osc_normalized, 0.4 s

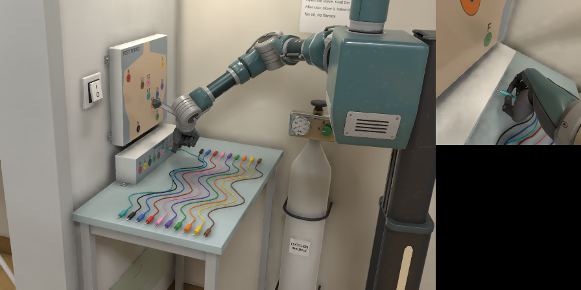R 538 -447 36, 28 -4 -96, -15 -99 0, 0, tips 17 35 106, 19 56 108, 6 45 62, -10 43 56, -22 42 51. Base. Camera 222 1074 656, 11 -93 -36, -99 -13 4

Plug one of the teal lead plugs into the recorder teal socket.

[0.021, -0.004, 0.001, 0.000, 0.000, 0.000, 1.00, 0.000, 0.000, 0.000, -0.002, -0.007, -0.006, 0.000, 0.000, 0.000, 0.000, 0.000, 0.000, 0.000, 0.000, 0.000, 0.000, 0.000, 0.000]
